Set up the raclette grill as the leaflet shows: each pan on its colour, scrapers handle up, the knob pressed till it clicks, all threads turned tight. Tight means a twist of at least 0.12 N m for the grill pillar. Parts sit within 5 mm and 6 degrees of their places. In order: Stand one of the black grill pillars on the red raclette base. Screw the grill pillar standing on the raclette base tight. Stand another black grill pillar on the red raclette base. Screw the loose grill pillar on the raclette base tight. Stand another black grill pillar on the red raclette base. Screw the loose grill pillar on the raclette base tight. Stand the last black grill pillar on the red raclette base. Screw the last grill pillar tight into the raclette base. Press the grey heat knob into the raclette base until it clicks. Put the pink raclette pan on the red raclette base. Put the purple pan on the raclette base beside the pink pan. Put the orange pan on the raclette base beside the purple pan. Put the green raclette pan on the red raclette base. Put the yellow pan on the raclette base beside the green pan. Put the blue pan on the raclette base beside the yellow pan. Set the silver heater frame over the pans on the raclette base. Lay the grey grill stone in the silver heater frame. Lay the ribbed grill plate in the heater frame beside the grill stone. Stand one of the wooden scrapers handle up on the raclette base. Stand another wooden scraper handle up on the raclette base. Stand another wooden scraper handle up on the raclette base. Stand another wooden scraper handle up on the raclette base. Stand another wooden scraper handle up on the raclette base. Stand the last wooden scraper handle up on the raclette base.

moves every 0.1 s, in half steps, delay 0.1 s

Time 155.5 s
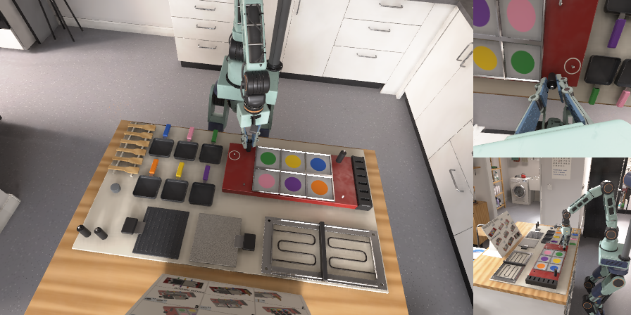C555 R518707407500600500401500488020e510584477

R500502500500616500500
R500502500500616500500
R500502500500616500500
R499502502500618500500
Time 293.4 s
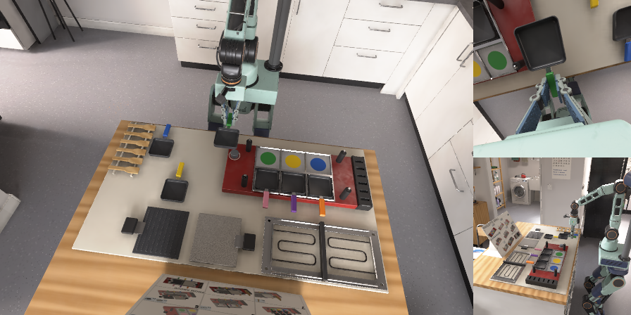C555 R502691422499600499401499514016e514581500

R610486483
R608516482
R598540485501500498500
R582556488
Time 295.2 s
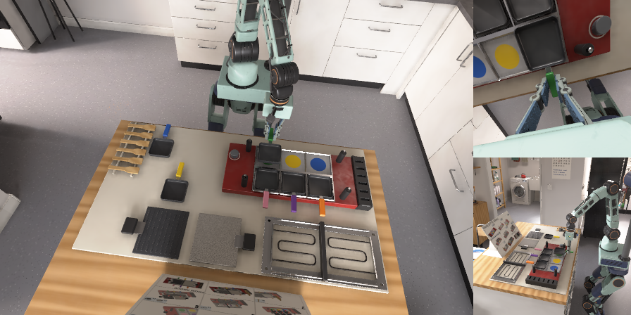C555 R539707416500600500401500514016e518583483

R500520500
R500516500
R500512500
R500508500500500500517
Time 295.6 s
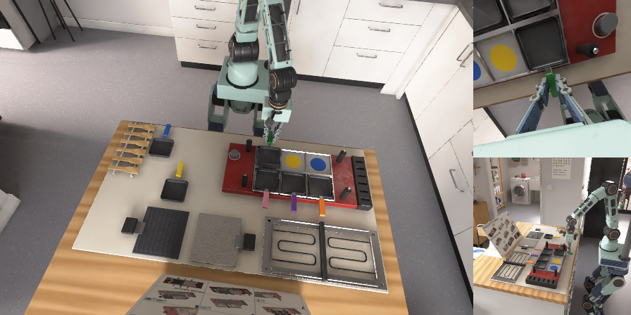C555 R539712416500600499401500514016e519584480

hold
hold
hold
hold
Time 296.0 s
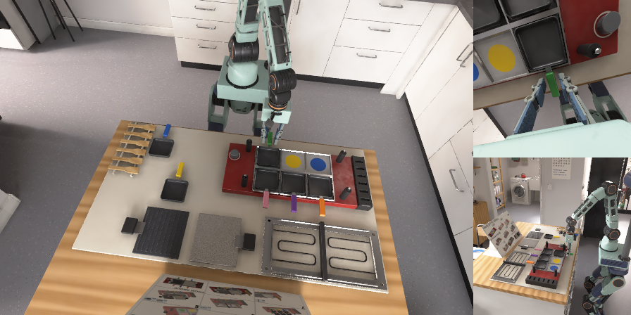C555 R539713416500600499401500514034e519584479

hold
R500492500
R500480500
R494462498
R487446495
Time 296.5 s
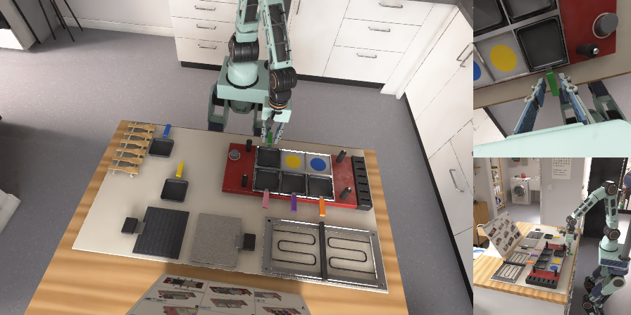C555 R539711416500600499401500514034e518584481

R468436489
R448432480500498500506
R426438470
R405446463
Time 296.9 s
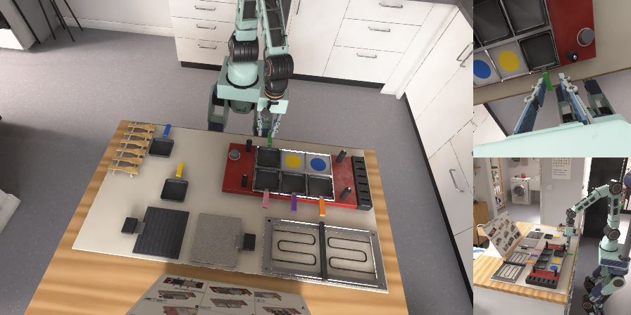C555 R532697414500600499401500513036e516582489

R392456458
R387468459
R385484458
R384498456
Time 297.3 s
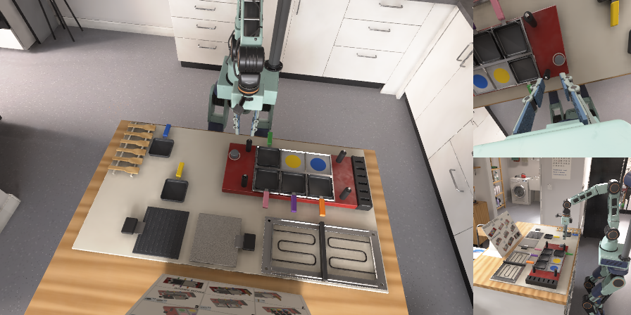C555 R513688406501600499401501513040e513582487

R382516455501500503500
R386530456
R390544458
R394554459
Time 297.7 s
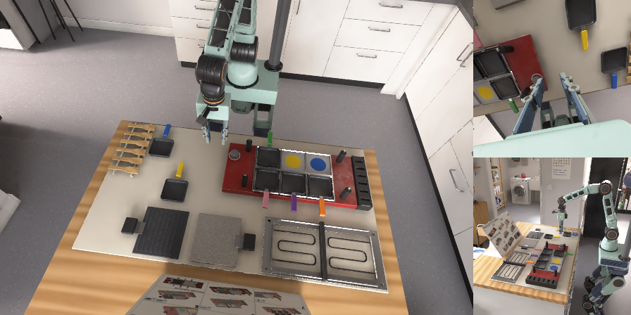C555 R484689396500600500401500513040e508586473

R402564460
R409570464
R428564471
R446554479
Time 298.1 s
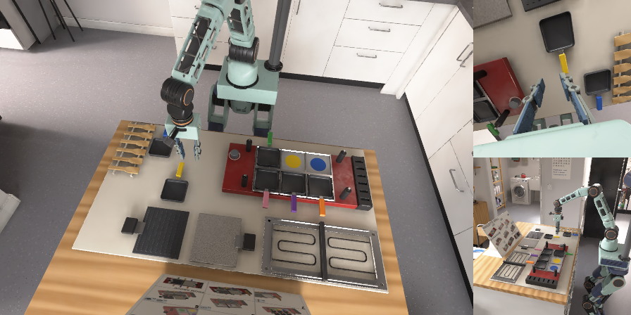C555 R462703388500600501401500513040e498594457

R469536487
R486522493
R495508496
R499502497500500500500
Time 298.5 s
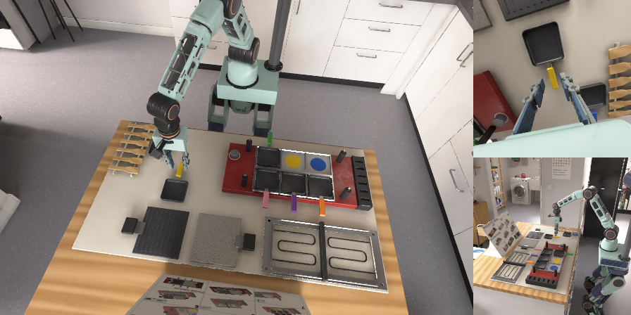C555 R453711384500600500401500513040e493599451

hold
hold
R502500501
hold
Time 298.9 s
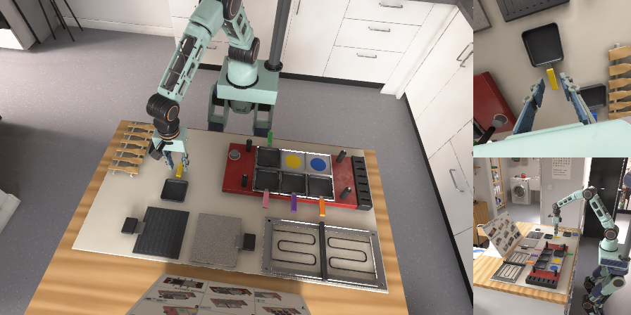C555 R453711384500600500401500513040e493600450

hold
R500508500
R500514500
R499522502
R501528503497500501500
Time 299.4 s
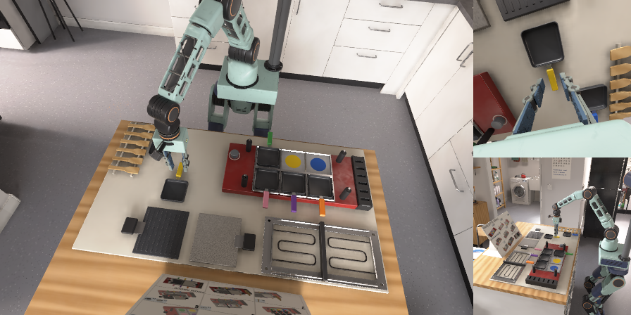C555 R453713384500600500401500513040e493600450

R500530500
R500526500500500500500
R500518500
R500510500
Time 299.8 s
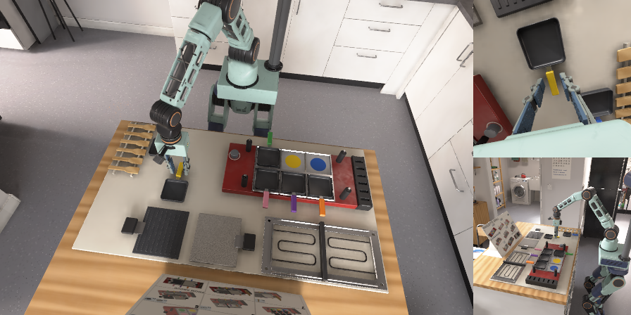C555 R453719384500600500401500513040e492602448

R500504500
hold
hold
R500500500500500500469
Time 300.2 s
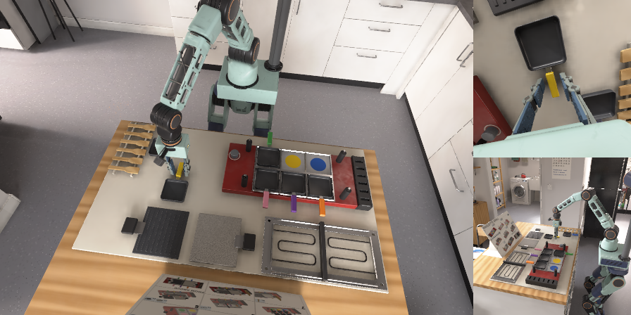C555 R453721384500600500401500513040e492602447

hold
hold
hold
hold
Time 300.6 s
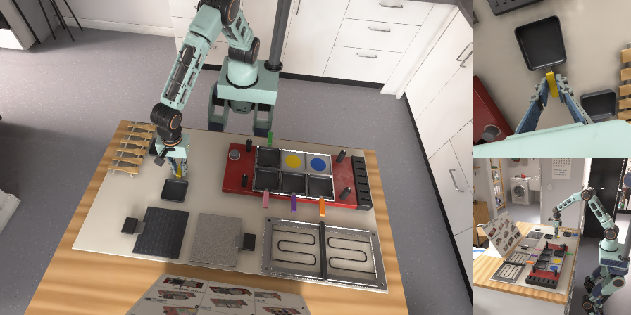C555 R453721384500600500401500513017e492602447

hold
hold
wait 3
R500490500
R500476500
